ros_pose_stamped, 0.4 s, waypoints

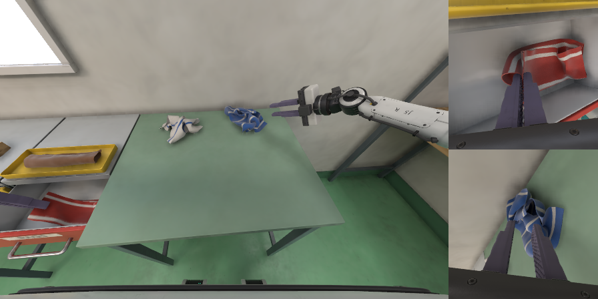R 693 -212 958, 61 61 -50, -36 -36 -86, 27. L 351 627 802, 11 -50 -86, 5 -86 50, 3. Base. Head 0 48. Camera 149 0 1315, 67 0 -74, 0 -100 0
right_pose: {position: {x: 0.6933, y: -0.2121, z: 0.9579}, orientation: {x: -0.801, y: 0.332, z: -0.192, w: 0.459}}
right_gripper: {position: 0.0266}
left_pose: {position: {x: 0.3506, y: 0.6271, z: 0.8019}, orientation: {x: 0.964, y: 0.041, z: 0.046, w: 0.260}}
left_gripper: {position: 0.0034}
base: {forward: 0.0000, left: 0.0000, turn_left: 0.000}
head: {pan: -0.001, tilt: 0.839}

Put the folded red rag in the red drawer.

right_pose: {position: {x: 0.6931, y: -0.2121, z: 0.9582}, orientation: {x: -0.801, y: 0.332, z: -0.193, w: 0.459}}
left_pose: {position: {x: 0.3456, y: 0.6611, z: 0.7848}, orientation: {x: 0.982, y: 0.042, z: 0.054, w: 0.177}}
left_gripper: {position: 0.0000}
base: {forward: -0.0001, left: 0.0000, turn_left: 0.000}
